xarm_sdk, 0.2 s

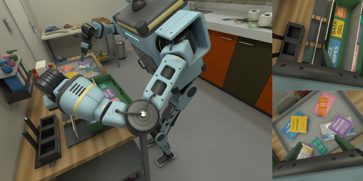R 397 -445 934, 40 -14 -91, -34 -94 -1, 110. L 547 133 934, 2 -43 -90, -100 -6 1, 29. Base. Camera 440 701 1352, -29 -75 -59, -90 42 -9
right.set_servo_cartesian([396.9, -445.4, 933.9, -179.3, -24.9, -20.3])
right.set_gripper_position(850)
left.set_servo_cartesian([546.6, 132.5, 934.3, 179.5, -25.4, -86.3])
left.set_gripper_position(228)
base.move(0.0, 0.0, 0.0)

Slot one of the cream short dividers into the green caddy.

right.set_servo_cartesian([396.5, -445.3, 934.1, -179.3, -24.9, -20.3])
left.set_servo_cartesian([552.6, 136.3, 928.3, 179.9, -25.2, -86.3])
base.move(-0.1, -0.1, 0.0)
